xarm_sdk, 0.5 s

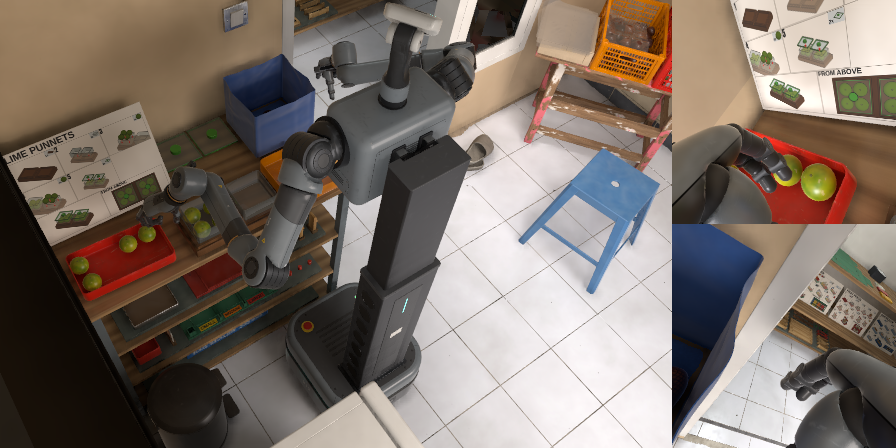R 573 -207 138, -8 3 -100, 96 -28 -9, 96, tips 17 -13 122, 29 104 124, 6 107 125, -13 40 67. L 368 504 127, -3 -3 -100, -53 -85 4, 60, tips 17 -8 124, 27 -85 125, 6 -85 125, -13 -40 66. Base. Camera -754 814 1726, 43 -37 -82, -57 -82 7
right.set_servo_cartesian([573.3, -206.6, 138.2, -174.9, -0.1, 73.8])
right.set_gripper_position(850)
right.move_thumb(17.3, -12.8, 121.9)
right.move_index(28.9, 104.1, 124.2)
right.move_middle(5.6, 106.6, 125.1)
right.move_ring(-13.1, 40.2, 66.5)
left.set_servo_cartesian([367.8, 503.6, 127.5, 177.5, 0.7, -31.8])
left.set_gripper_position(530)
left.move_thumb(16.7, -8.3, 123.5)
left.move_index(27.0, -84.6, 124.8)
left.move_middle(5.6, -84.7, 124.7)
left.move_ring(-13.1, -40.3, 66.4)
base.move(0.0, 0.0, 0.0)

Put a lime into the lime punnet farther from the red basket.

right.set_servo_cartesian([573.7, -206.4, 138.0, -174.9, -0.1, 73.8])
right.move_thumb(17.0, -12.1, 122.2)
right.move_index(28.8, 106.1, 124.0)
right.move_middle(5.6, 106.0, 125.0)
right.move_ring(-13.2, 40.2, 66.6)
left.set_servo_cartesian([394.1, 600.3, 102.0, 186.8, -0.3, -21.7])
left.set_gripper_position(532)
left.move_thumb(16.1, -7.9, 123.6)
left.move_index(26.6, -84.7, 124.8)
left.move_middle(5.6, -84.8, 124.8)
left.move_ring(-13.3, -40.3, 66.6)
base.move(0.1, 0.0, 0.0)
